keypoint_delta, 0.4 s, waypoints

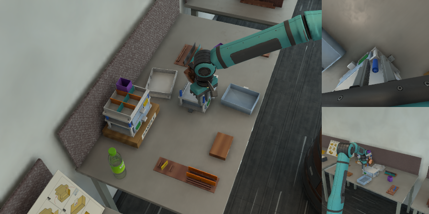R 97 1142 925, 0 100 0, -81 0 -58, 25. Camera 1860, -6 78 62, 100 8 0

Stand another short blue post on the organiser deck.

R501493501503501503495501497
